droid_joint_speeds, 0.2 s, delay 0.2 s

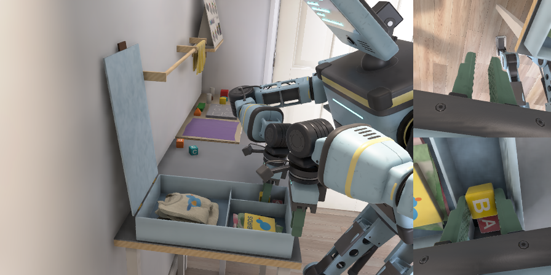R joints 99 23 -94 125 -114 93 118, 344 -53 57, 11 -3 -99, -26 -97 0, 31. L joints 120 65 -91 131 -86 91 -129, 375 270 179, 0 0 -100, -27 -96 0, 18. Torso joints 427. Base. Camera 663 890 648, -13 -92 -38, -99 12 4

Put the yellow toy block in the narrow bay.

[-0.04, 0.00, -0.04, -0.02, -0.06, -0.03, -0.01, 0.80, 0.00, 0.00, 0.00, 0.00, 0.00, 0.00, 0.00, 0.84, 0.000, 0.000, 0.000, 0.00]
